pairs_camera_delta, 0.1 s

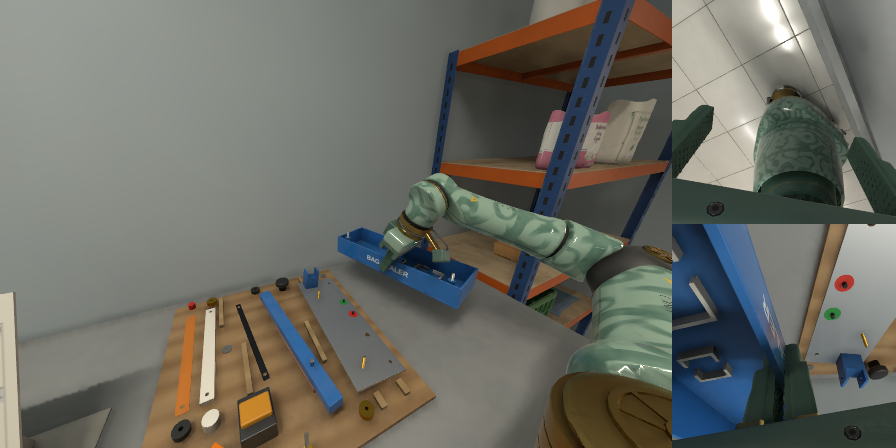R 123 102 556, -30 74 61, -71 24 -66, 4. L -368 416 -84, 6 95 30, 25 -31 92, 110. Base. Head -46 20. Camera 423, 0 -94 -35

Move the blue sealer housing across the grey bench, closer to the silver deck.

R: position x=+1 y=-3 z=-1 rotation rx=+1.0 ry=+8.1 rz=+2.5 grip=-4 | L: position x=+0 y=+0 z=-1 rotation rx=+0.1 ry=+0.0 rz=+0.0 | base forward=+0 left=+0 turn_left=+0.0
